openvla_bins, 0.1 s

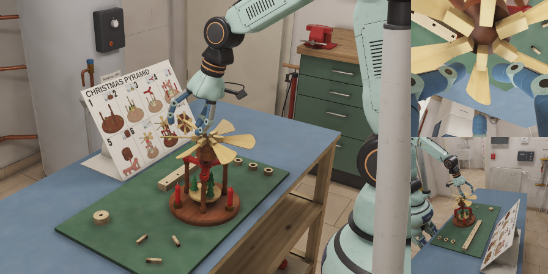R -28 -31 1154, -29 84 45, -46 30 -84, 55, tips 0 -24 148, 19 12 148, -52 30 147. Base. Camera 738, 2 -90 -44

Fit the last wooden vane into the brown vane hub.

128 127 127 128 128 128 94 128 128 128 128 128 128 128 128 128 128 128 128
